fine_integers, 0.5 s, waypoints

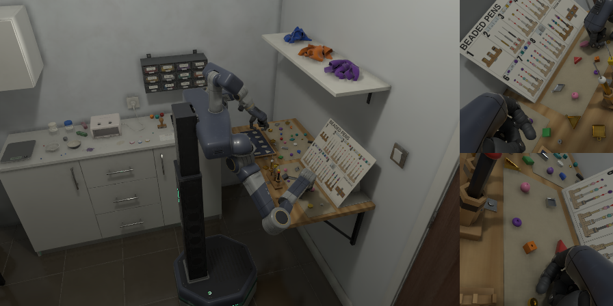R 433 -160 863, 0 0 -100, 50 86 0, 10, tips 17 29 107, 18 65 108, 7 44 75, -10 40 66, -22 39 59. L 321 191 1067, 0 -1 -100, -87 50 0, 12, tips 18 -27 107, 17 -66 108, 7 -43 74, -10 -40 66, -22 -40 59. Base. Camera -297 -1358 2062, 23 79 -57, 96 -28 0
43341,-16004,86349,8177,30318,21,1038,1732,2897,10653,1776,6492,10767,661,4378,7453,-964,4044,6581,-2156,3930,5949,32079,19057,106716,15676,-27136,61,1245,1777,-2724,10657,1729,-6624,10792,651,-4314,7441,-965,-3997,6571,-2166,-3959,5915,0,0,0

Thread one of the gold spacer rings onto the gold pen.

43311,-16058,85598,8308,30269,25,645,1736,3405,10631,1783,6086,10729,660,4382,7467,-968,3988,6478,-2091,3885,5917,32086,19065,106710,15678,-27133,62,1238,1772,-2725,10749,1719,-6615,10783,649,-4327,7379,-971,-4015,6560,-2151,-3959,5920,7,-10,-1
